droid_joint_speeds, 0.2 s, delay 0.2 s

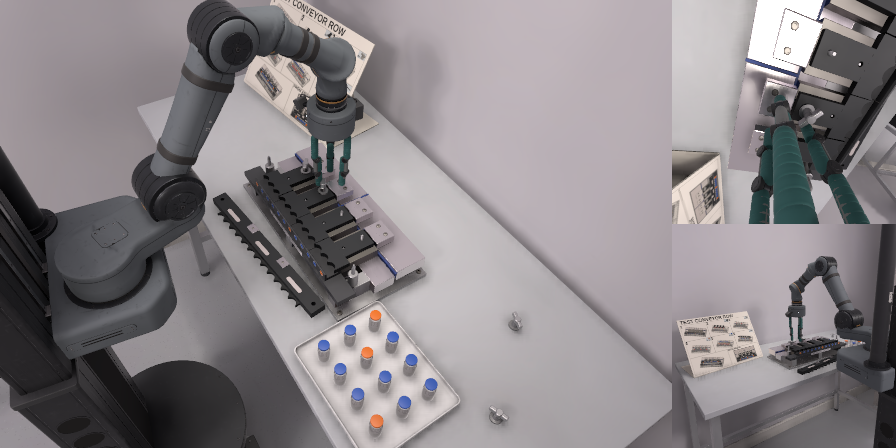R joints -22 10 24 102 -17 63 17, 554 135 928, 0 0 -100, -38 -93 0, 44. Torso joints 709. Base. Camera 209 -660 1746, 27 60 -75, 92 -40 1

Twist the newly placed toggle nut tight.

[0.19, 0.00, 0.17, -0.31, -0.05, 0.16, -0.24, 0.66, 0.000, 0.000, 0.000, 0.00]
